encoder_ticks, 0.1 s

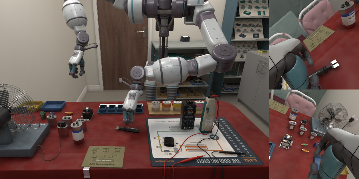R joints -4 119 -43 133 -10 -32 128, 375 -515 198, 0 0 -100, 98 -17 0, 12, tips 24 34 134, 26 80 135, 8 55 93. L joints 68 18 -93 97 20 -77 87, 615 -126 55, -1 0 -100, -100 3 1, 19, tips 24 -30 133, 26 -83 135, 8 -55 92. Torso joints 552. Base. Camera 1438 65 600, -90 -18 -39, -19 98 -1
2008,3401,1558,3564,1938,1688,3500,12,24,34,134,26,80,135,8,55,93,2821,2253,993,3146,2278,1171,3037,19,24,-30,133,26,-83,135,8,-55,92,552,0,0,2048

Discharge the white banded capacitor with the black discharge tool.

2005,3400,1559,3563,1939,1689,3499,10,24,36,133,26,78,135,8,54,93,2810,2251,991,3135,2264,1183,3041,19,24,-31,133,25,-86,135,9,-55,93,553,0,0,2048
